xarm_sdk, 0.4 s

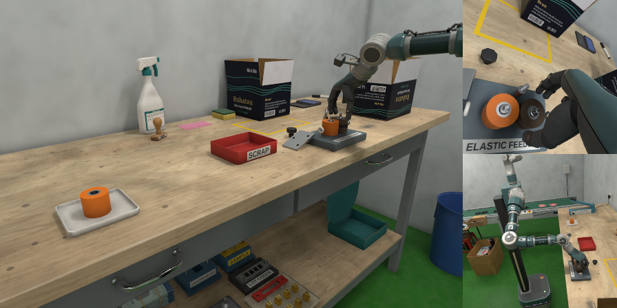R 391 -535 94, 0 1 -100, 83 -56 -1, 64, tips 15 7 125, 24 86 125, 6 86 125, -10 40 66, -22 39 60. Base. Camera 47 443 317, 60 -72 -35, -77 -63 -2
arm.set_servo_cartesian([390.9, -534.5, 94.0, -179.5, -0.4, 55.6])
arm.set_gripper_position(566)
arm.move_thumb(15.2, 7.3, 124.6)
arm.move_index(23.8, 86.4, 125.4)
arm.move_middle(5.9, 86.0, 125.1)
arm.move_ring(-10.1, 39.9, 66.3)
arm.move_little(-21.6, 39.1, 59.6)
base.move(0.0, 0.0, 0.0)

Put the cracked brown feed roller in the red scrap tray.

arm.set_servo_cartesian([390.8, -534.1, 73.6, -179.6, -0.4, 55.6])
arm.set_gripper_position(423)
arm.move_thumb(15.3, 12.4, 123.7)
arm.move_index(23.8, 79.4, 125.5)
arm.move_middle(6.8, 80.2, 125.2)
arm.move_ring(-9.4, 40.1, 65.9)
arm.move_little(-21.2, 38.4, 59.5)
